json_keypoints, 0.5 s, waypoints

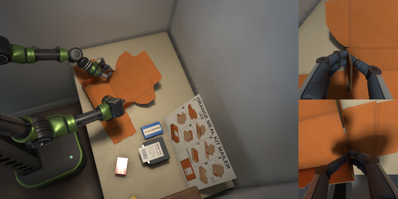R 477 -123 832, -11 -1 -99, 1 -100 1, 0, tips 0 -8 144, 12 6 146, -12 9 146. L 576 118 838, 71 1 -70, 1 -100 0, 0, tips 0 7 144, 12 -8 146, -12 -6 145. Base. Camera 385 -585 2106, 24 33 -91, 91 -41 10
{"right": {"points": [490.1, -121.7, 951.0, 476.4, -112.9, 831.7, 476.7, -132.9, 831.8], "thumb": [0.0, -7.7, 144.2], "index": [11.5, 5.6, 145.9], "middle": [-11.5, 9.4, 145.9]}, "left": {"points": [490.1, 116.8, 922.5, 575.7, 107.6, 838.2, 575.5, 127.6, 838.2], "thumb": [0.0, 6.6, 144.0], "index": [11.5, -7.9, 146.2], "middle": [-11.5, -6.5, 144.9]}, "base": [0.0, 0.0, 0.000]}

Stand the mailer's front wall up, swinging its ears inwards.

{"right": {"points": [489.1, -120.5, 949.4, 476.1, -110.7, 830.1, 476.4, -130.7, 830.1], "thumb": [0.0, 4.1, 138.9], "index": [11.5, -0.6, 143.4], "middle": [-11.5, -6.3, 139.8]}, "left": {"points": [549.1, 114.7, 933.9, 611.6, 105.7, 831.3, 611.3, 125.7, 831.4], "thumb": [0.0, -17.1, 129.3], "index": [11.5, 14.6, 134.2], "middle": [-11.5, 12.0, 135.7]}, "base": [0.1, 0.0, 0.000]}
